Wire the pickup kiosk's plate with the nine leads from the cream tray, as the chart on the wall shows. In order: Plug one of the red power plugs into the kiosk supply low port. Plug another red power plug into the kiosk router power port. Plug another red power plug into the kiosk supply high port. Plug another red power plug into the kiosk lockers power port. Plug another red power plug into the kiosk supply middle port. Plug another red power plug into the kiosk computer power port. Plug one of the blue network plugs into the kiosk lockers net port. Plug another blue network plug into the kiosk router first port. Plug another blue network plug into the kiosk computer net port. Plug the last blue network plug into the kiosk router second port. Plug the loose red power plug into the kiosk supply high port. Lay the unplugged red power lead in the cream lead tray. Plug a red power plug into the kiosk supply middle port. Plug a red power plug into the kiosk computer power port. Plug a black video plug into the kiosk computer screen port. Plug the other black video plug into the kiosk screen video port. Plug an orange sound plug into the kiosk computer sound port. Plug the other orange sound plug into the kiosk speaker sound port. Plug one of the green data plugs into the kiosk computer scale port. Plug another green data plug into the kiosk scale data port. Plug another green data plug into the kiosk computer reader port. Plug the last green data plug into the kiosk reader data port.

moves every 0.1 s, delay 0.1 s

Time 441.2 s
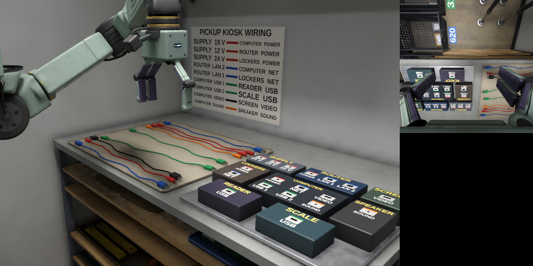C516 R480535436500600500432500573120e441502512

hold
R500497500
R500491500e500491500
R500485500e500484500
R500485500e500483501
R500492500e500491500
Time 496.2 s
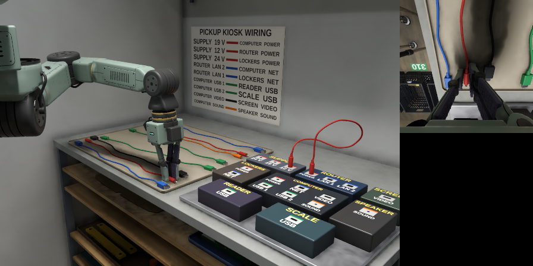C516 R476592481505600495573500568011e396527532

R499493500501502501500
R499484501501504501500
R499475502502506502500e503487498
R498470502503508503500e507485497
R499465501505511504500e512478495
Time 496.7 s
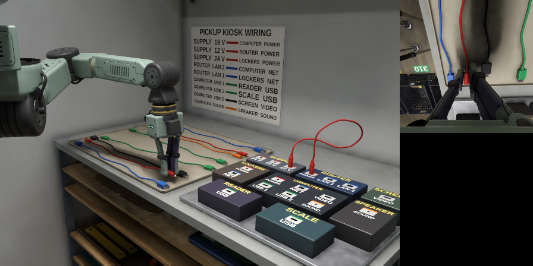C516 R476586482503600496577500564011e396523531

R500462501507513505500e515474494
R501461500509514505500
R503460500509515505500
R507457501510515505500
R511456502510515505500
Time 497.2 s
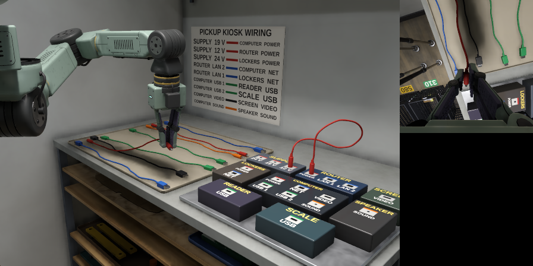C516 R476566482496599509590499544011e404510528

R515456503511515504500e524473485
R519457503511515503500e524476484
R523462504512515502500e525478483
R527469505512515502500
R531478506512515501500
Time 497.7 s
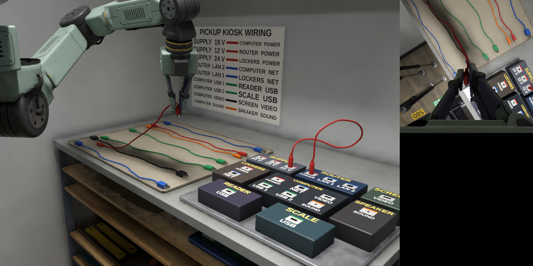C516 R484543484495595529598500518011e416496520

R534485506512515500500
R535490506513515499500
R534493505513515498500
R531497504512515498500
R527500503512515497500e512500495
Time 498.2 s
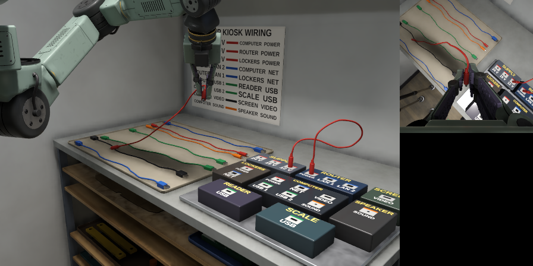C516 R502535487504587550600500491011e428490512

R523505502511515497500e510509502
R520508501511516496500e509515506
R517511500511515495500e505513506
R516513500512515495500
R516517500511514494500
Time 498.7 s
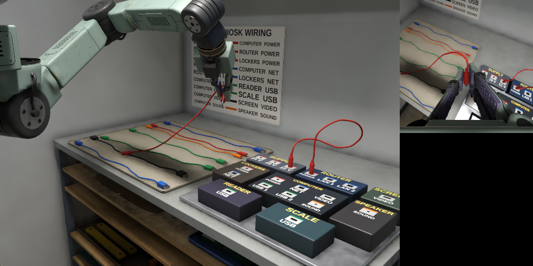C516 R514537488524574563593500464011e434494512

R516521500511513494500e504515507
R515525499512513493500e508524510
R515528499512513492500
R515529499511513491500
R515528498510512491500
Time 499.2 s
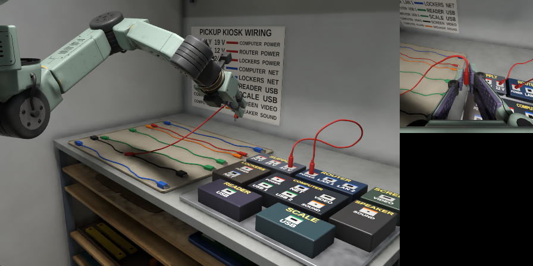C516 R522549488547555569582500443011e436501515

R515528499510512491500
R515527501509510491500
R515523504508507492500
R516519506507505493500
R516516508505503494500
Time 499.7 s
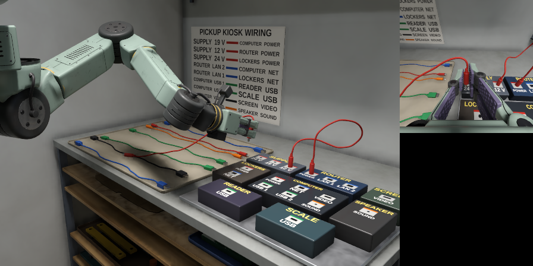C516 R530563488567534566570500429011e441508516

R514513509504501495500
R512510508504501496500e509502495
R510508507503500497500e508498494
R506504504e505498496
R502502502500500500500
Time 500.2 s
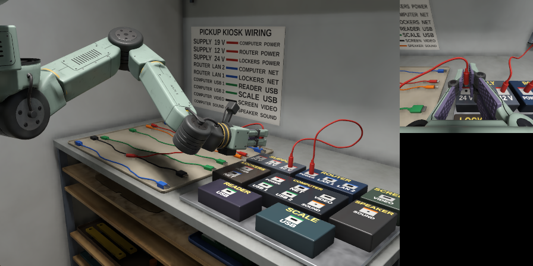C516 R537569492572522566568500427011e446511514

hold
hold
R499505500
R499511501
R500512501
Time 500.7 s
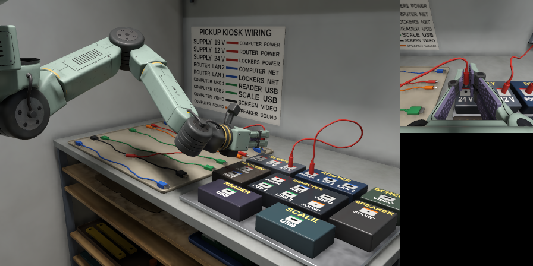C516 R538570493572522566568500427011e446512514

R501509500
R501506500
R501505500
R500504501
R500503501
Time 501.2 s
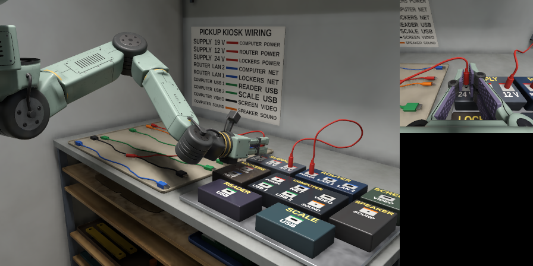C516 R538575493571522566568500427011e448515514

R500503500
R499505499
R498505498499500501500
R496504497
R496504497499500502500
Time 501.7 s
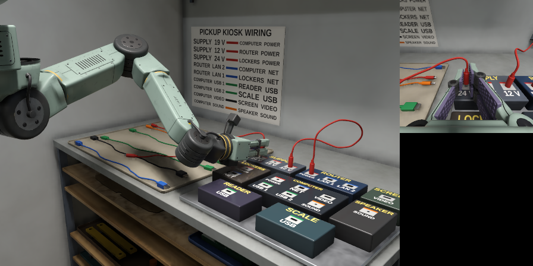C516 R538576493572521566568499427011e448516515

R496504497
hold
hold
hold
hold
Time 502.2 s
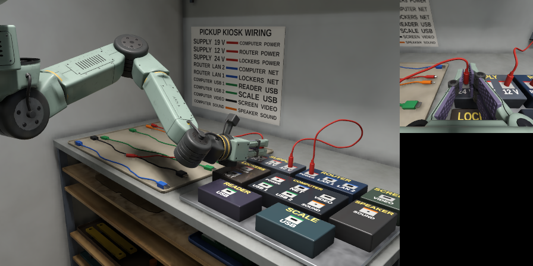C516 R537576493572521566568500427011e448516514

R499506500
R499508500498500502500
R500510501
R500510501498500503500
R500512501
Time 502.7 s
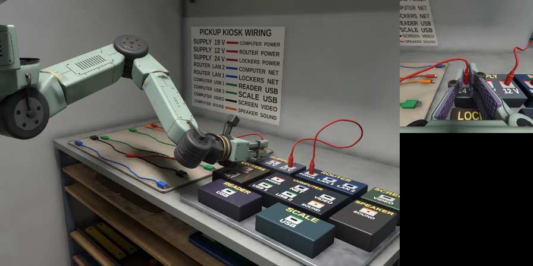C516 R537577493572521566568499427011e448517515

R500513501498500503500
R500513501e502502499
R500513501498500503500
R500514501
hold
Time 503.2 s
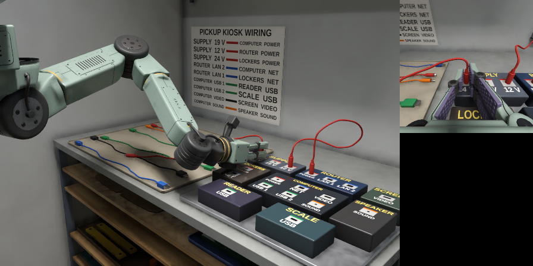C516 R537578493572522566568499427011e449517514

hold
R500508500499500503500
R499504500500500502500
R499501500500500501500
R499499500500500500500
hold
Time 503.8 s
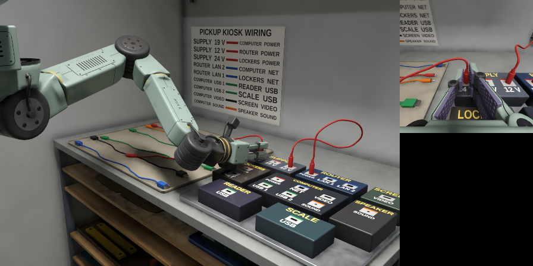C516 R537578493572521567568500427011e449517514

hold
R500500500
R500501500500500500511
hold
hold
hold
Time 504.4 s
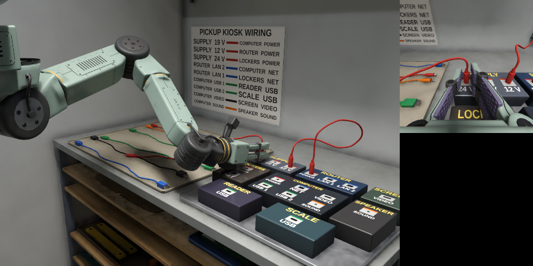C516 R537578493572521566568499427022e449517514

R499500499
R496497496498500502500
R492494493496500504500
R489488492494500507500
R488482491492501509500
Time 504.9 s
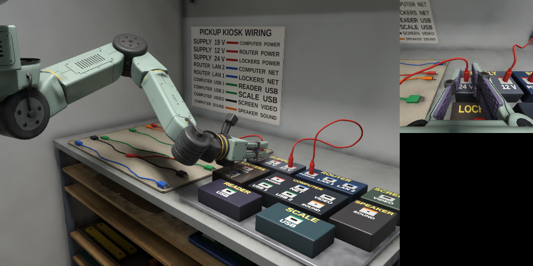C516 R535576491571527566568499427022e447516515

R489476493491502511500
R489470495489503513500e468488513
R489466498488504514500e464503519
R488463502488505514500e463504518
R487461504490506513500e466505516
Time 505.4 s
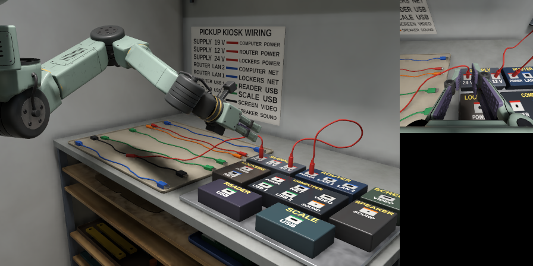C516 R529561488565553554564500423022e433509520

R484459506491508512500e469507513
R481460509491509513500e468503511
R478461511491511513500e468498507
R474466513493512513500e469499506
R470474515493512513500
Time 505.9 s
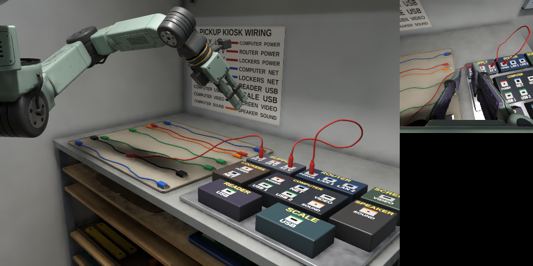C516 R519540491557575533550500414022e416510526

R465486518494513513500
R461496520495513512504
R458505521496513512500
R457512522496513513510
R456518522497514513500
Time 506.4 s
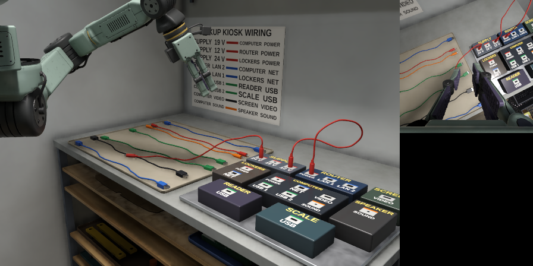C516 R498536501545589513528500404027e398515529

R456522522498514513511
R456525522498513513500e468514499
R456527522499513514513e466506496
R455528523500513514500e463497492
R456527522500513513514e465491489
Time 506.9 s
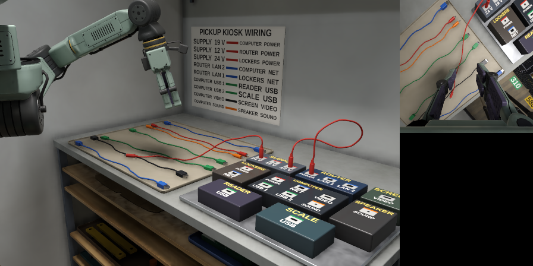C516 R475548512525597501503500400047e380524529

R457526521501513513500e466486487
R457527521501513513512e470491488
R460528520502513512500e473488487
R464528518502512510505e478491488
R471528514502510508500e484502493
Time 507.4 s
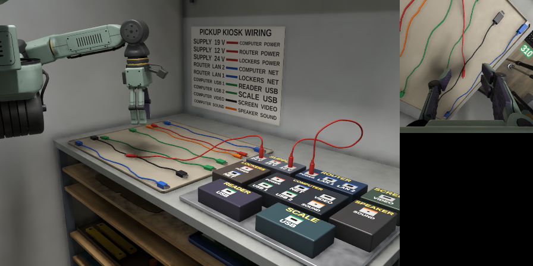C516 R452563522503600499479500402065e363519523

R477529511502508507500
R485527508502507505500
R491521505501505503500
R496512502501503502500
hold
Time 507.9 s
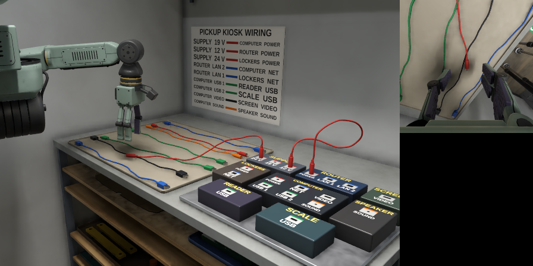C516 R443576527494600502467500406066e357522521

R500500500
R500500500
R500501500500499500483
R501507499
R503514498500498500461
R504520497500497500500
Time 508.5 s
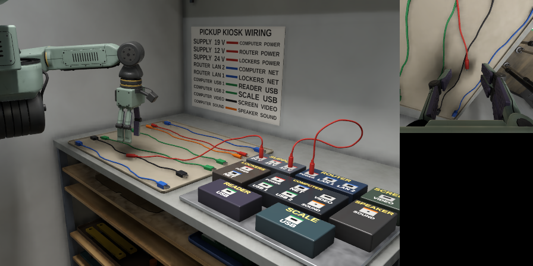C516 R443577527493600502467500406060e357523521

R504522497500497500467
R503519498500497500500
R502515498
R501512499
R500510499
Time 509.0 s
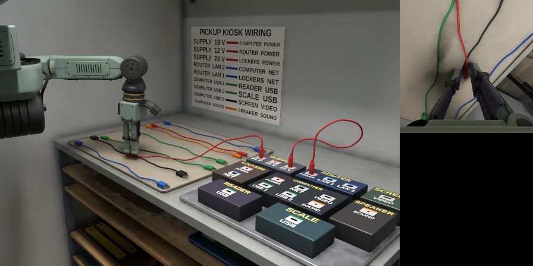C516 R445587526493600502471500404019e359527522

R500507499
R499504497
R498502495
R498501494
R498501493
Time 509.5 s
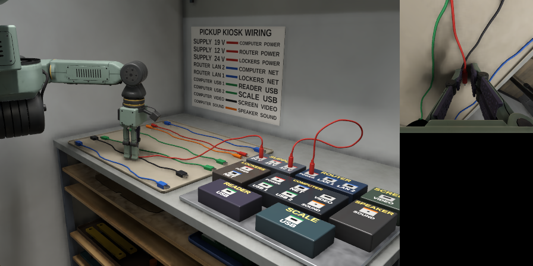C516 R445591524493600502471500404019e358529523

R498500493
R498500493
R498501493
R499501495
R499501497
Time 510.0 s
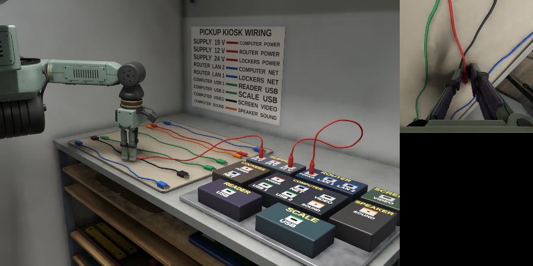C516 R444591521493600502471500404019e357528522

R500503499
R500504500
hold
R500504499499500500489
hold
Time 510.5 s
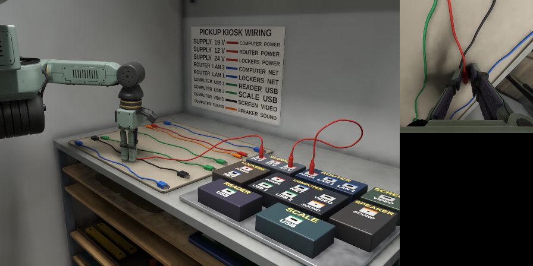C516 R443591521493600503471501404019e357528522

R500503499
hold
hold
hold
hold
R499503497499500501490
